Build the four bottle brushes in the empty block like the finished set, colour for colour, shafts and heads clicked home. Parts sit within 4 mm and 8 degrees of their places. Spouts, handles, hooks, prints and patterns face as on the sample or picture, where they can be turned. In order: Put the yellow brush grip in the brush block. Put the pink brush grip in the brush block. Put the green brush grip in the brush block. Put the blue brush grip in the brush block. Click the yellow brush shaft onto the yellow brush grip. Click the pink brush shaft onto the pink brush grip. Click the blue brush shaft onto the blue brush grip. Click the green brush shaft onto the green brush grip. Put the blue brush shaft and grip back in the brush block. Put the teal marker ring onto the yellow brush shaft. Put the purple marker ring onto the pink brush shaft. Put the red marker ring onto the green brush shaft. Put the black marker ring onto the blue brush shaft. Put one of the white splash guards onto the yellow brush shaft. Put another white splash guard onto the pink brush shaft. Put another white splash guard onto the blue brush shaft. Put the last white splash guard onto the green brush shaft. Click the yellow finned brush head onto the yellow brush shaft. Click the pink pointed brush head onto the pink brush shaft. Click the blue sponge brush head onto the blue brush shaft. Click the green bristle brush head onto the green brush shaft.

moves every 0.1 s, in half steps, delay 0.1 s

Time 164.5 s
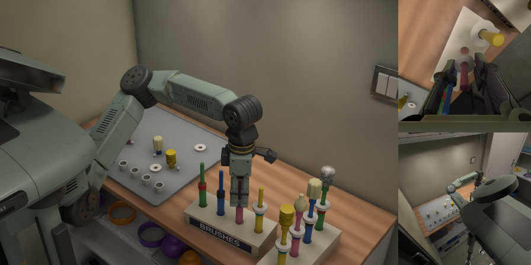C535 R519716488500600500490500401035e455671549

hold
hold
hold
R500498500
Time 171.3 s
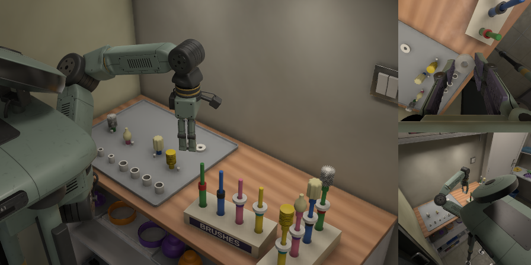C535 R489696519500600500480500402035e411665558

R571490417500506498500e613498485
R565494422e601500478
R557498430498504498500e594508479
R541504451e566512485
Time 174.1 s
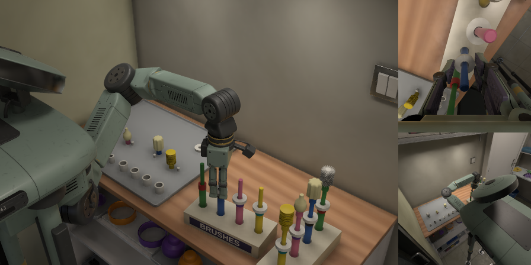C535 R507716496500600500476500403039e443674557

R500498500
hold
hold
R500492500
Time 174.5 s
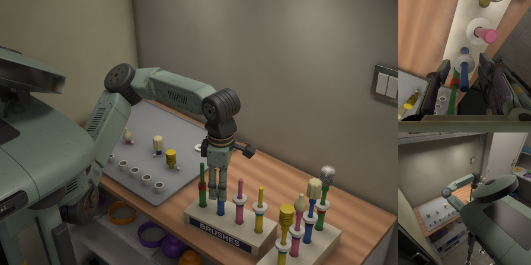C535 R507716496500600500476500403052e443674557

R500478500
R500456502
R499432506
R496418518
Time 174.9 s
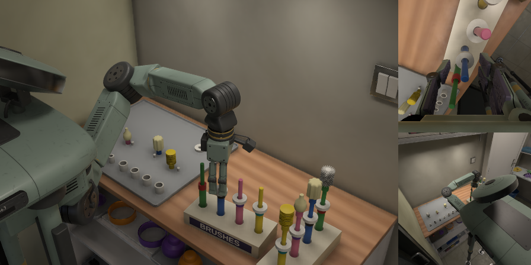C535 R507710497500600500476500403052e443672556

R495414534
R491432555
R488460577
R485496591
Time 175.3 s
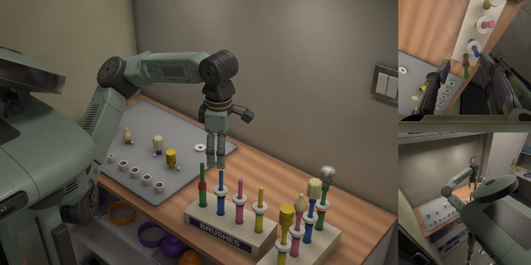C535 R506694505500600500476500403052e439667554

R483522603
R481542600
R481554600e444540531
R484560599e440528522
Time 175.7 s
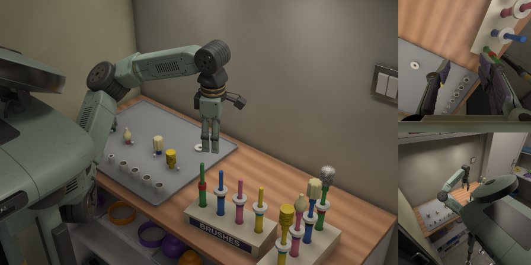C535 R503699526500600500476500403052e430674561

R484562597e445530519
R484562595e446524513
R484562597e445514507
R482560596
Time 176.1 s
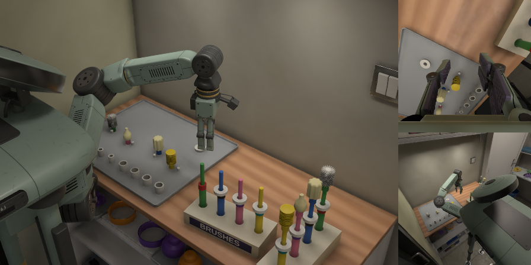C535 R500712546500600500476500403052e418680565

R482560596
R485562593e468526508
R485564593e469510502
R484560589e477516503
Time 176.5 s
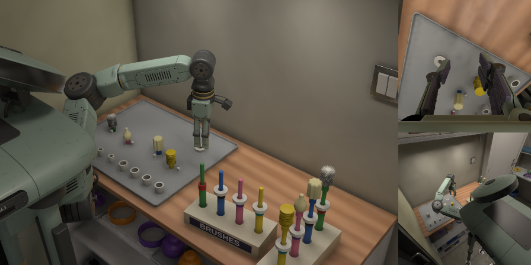C535 R497725566500600500476500403052e410686567

R485556581e484528507
R489548561e491526506
R494538540
R498522518
